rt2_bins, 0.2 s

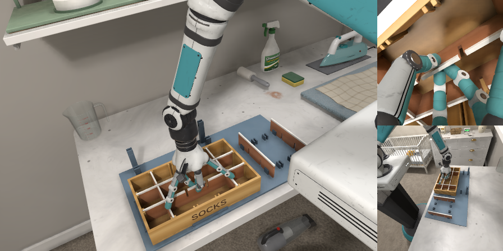R 434 269 75, -14 2 -99, 98 -12 -15, 8, tips 0 -12 147, 105 -34 136, 8 9 147, -8 9 147, -105 -34 136. Camera -40 501 712, 71 -36 -61, -53 -84 -13

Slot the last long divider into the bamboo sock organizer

0 128 128 128 128 128 128 222 128 123 128 132 127 125 130 132 128 125 132 128 126 128 126
